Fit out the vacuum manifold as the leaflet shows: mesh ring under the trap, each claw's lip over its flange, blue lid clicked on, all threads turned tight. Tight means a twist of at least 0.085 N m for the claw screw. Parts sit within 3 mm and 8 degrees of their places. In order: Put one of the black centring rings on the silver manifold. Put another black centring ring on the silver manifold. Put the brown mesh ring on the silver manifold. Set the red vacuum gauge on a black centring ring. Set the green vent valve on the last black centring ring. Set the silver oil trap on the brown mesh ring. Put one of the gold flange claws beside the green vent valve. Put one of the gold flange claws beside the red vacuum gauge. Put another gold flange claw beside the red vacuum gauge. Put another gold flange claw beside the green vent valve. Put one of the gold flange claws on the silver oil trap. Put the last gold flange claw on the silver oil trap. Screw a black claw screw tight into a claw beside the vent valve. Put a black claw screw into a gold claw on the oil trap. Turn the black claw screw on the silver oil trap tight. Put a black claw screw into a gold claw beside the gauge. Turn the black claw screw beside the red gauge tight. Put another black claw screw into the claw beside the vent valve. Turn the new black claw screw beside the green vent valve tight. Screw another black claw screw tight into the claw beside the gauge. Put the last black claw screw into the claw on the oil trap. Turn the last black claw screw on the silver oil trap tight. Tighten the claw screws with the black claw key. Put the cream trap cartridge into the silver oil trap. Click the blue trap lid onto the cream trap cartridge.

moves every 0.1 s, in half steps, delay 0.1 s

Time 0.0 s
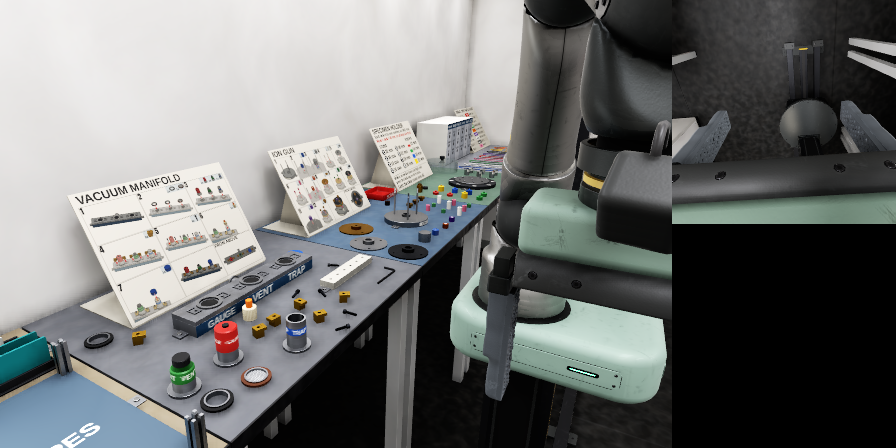C519 R538549304500600500415500553110e563475389

hold
B504500500
B513500500
B526500500
B538500500
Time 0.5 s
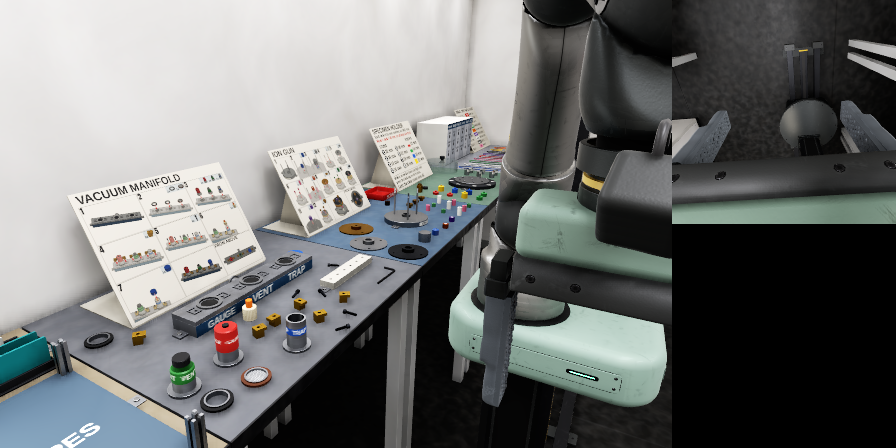C519 R535549299500600500415500553110e560475385

B548500500
B556500500
B560500501
B562500501
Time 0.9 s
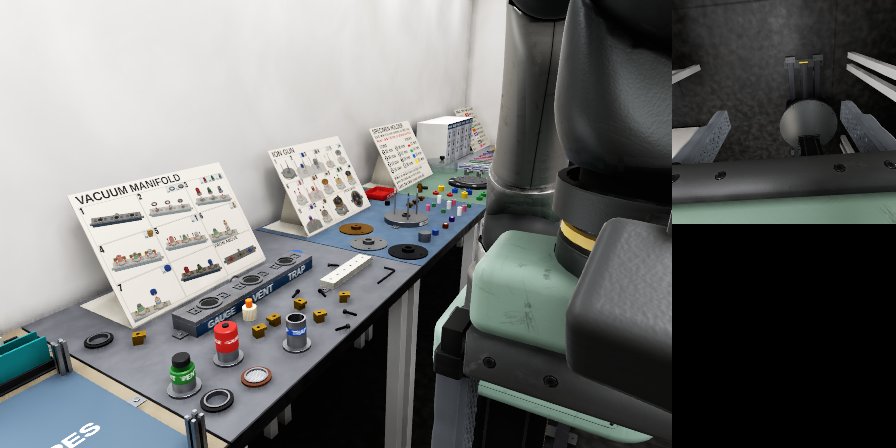C519 R522549279500600500415500553110e548475364

B561499500
B556499500
B549500500
B541500500
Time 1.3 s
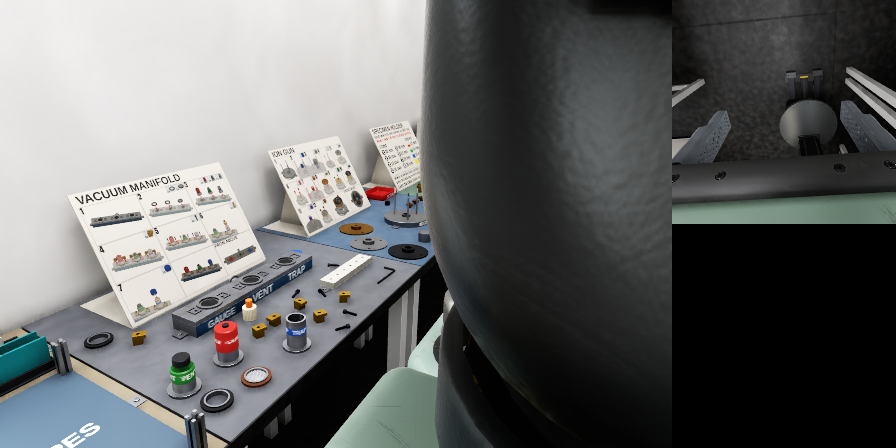C519 R509549257500600500415500553110e534475343

B530500500
B518500500
hold
hold
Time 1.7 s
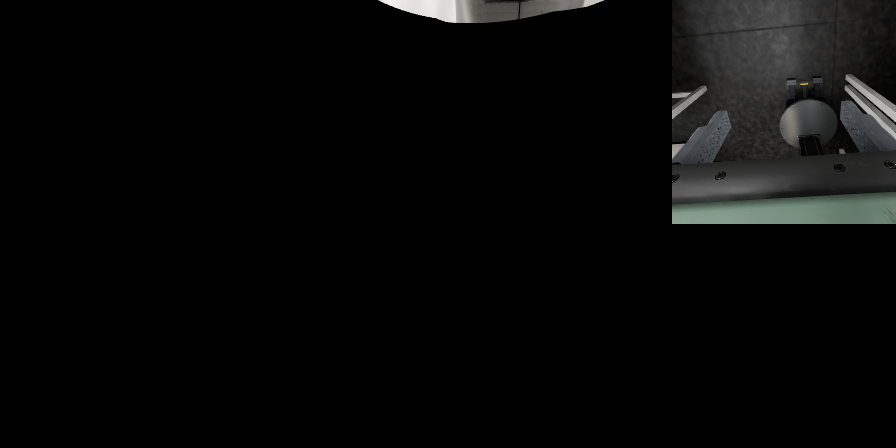C519 R504549250500600500415500553110e530475335

hold
hold
hold
hold
R494504517500504500500
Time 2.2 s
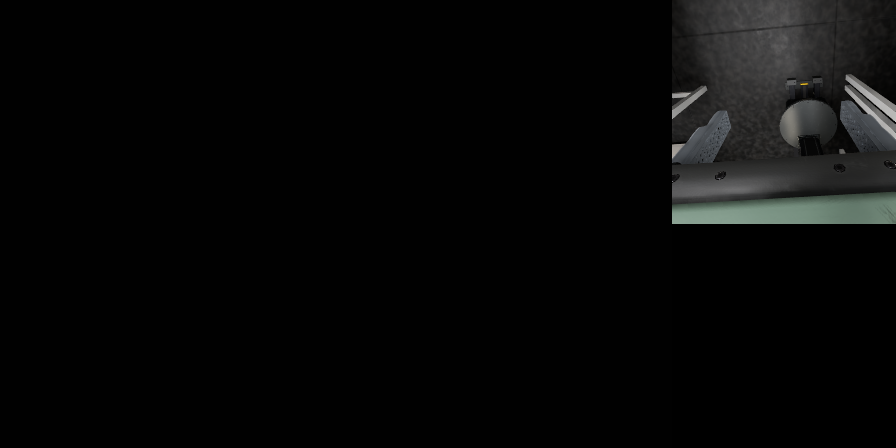C519 R504549250500600500415500553110e530475336

R486508535500510500496
R477512560500516500500
R470518581500522500494
R462522597500528500500
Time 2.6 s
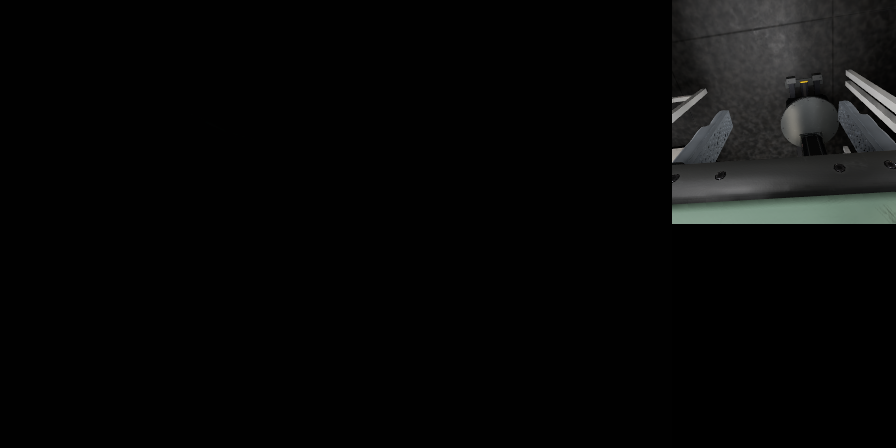C519 R500552260500600500420500560104e531471344

R459524605500530500497
R458524606500528500500
R459524608500530500497
R461524607501530499500
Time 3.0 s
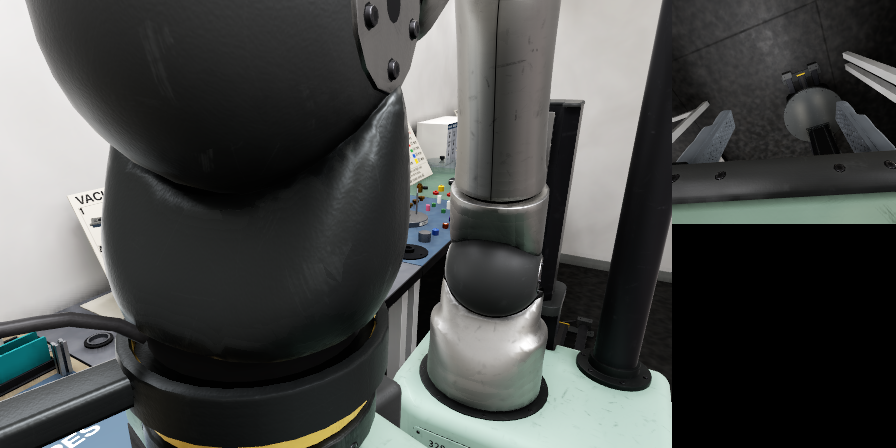C519 R491557283500600499436500576098e534466359

R459524605501528499497
R458526606501528501500
R458526606501530501497
R459524605500530500500
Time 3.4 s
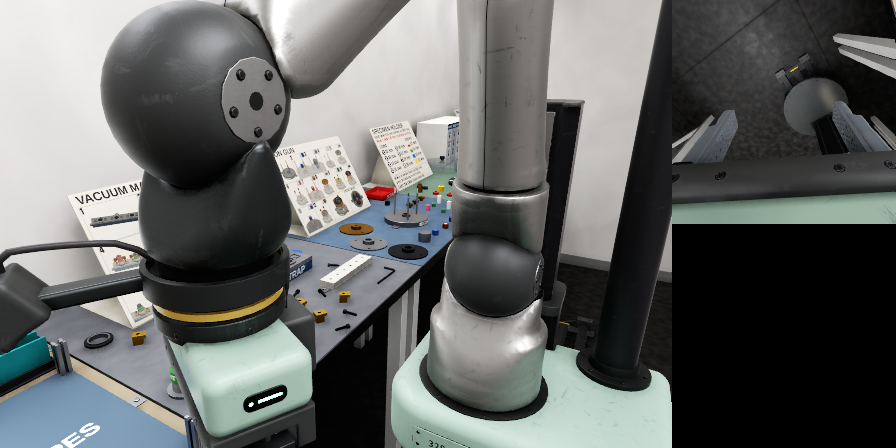C519 R482563307500600500454500589092e537464368

R459524605501530499497
R461524607503530500500
R458526606501528501497
R459524608500528500500
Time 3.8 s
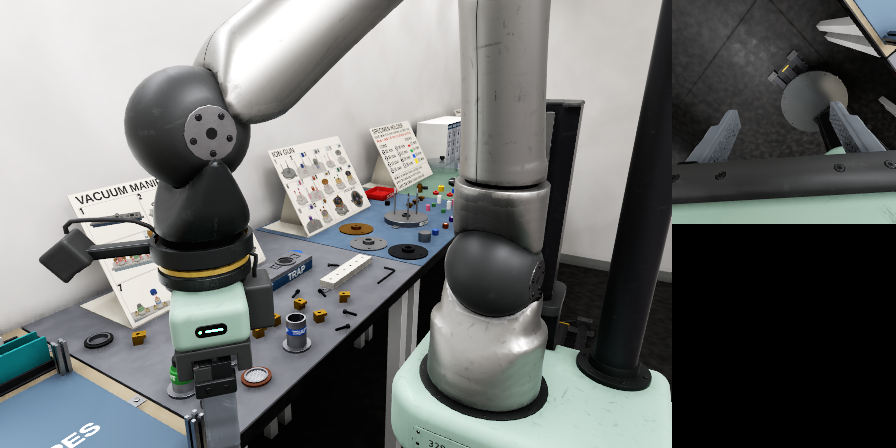C519 R473568331500600500476500597086e538463374

R459524605500530500497
R459526605501530501500
R461526607503530500497
R458524606500530500500
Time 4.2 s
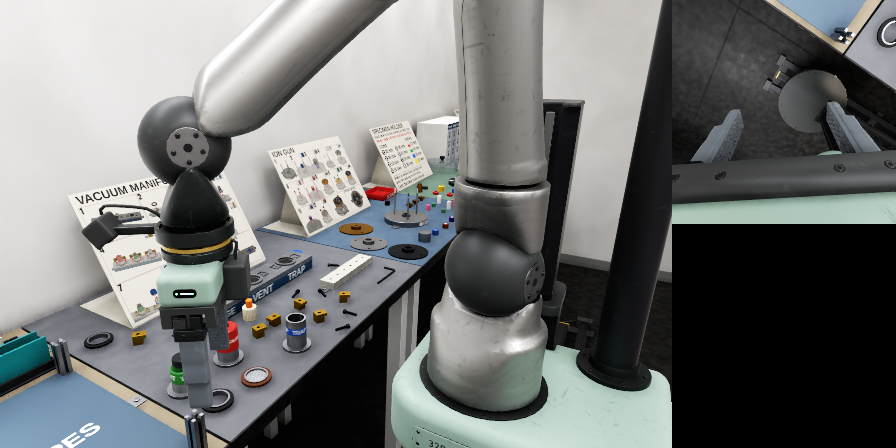C519 R464574355500600500499500600080e535463375

R458524606500528500497
R458526606501528501500
R459528602501530501500
R464542595501528501500
